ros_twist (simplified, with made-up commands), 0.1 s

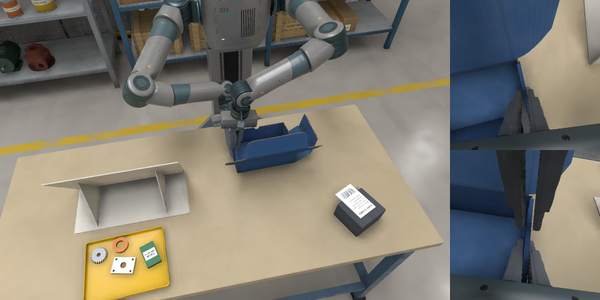R 559 -111 31, 67 1 -74, 2 -100 0, 9. L 577 -108 102, 0 -11 -99, -4 -99 11, 13. Base. Camera 1367 -257 1068, -62 9 -78, 18 98 -4

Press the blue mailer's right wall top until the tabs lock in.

right_twist: {linear: {x: 0.000, y: 0.000, z: 0.000}, angular: {x: 0.00, y: 0.00, z: 0.00}}
right_gripper: {position: 0.008}
left_twist: {linear: {x: -0.014, y: -0.001, z: -0.002}, angular: {x: 0.07, y: -0.19, z: -1.21}}
left_gripper: {position: 0.013}
cmd_vel: {linear: {x: 0.000, y: 0.000}, angular: {z: 0.00}}
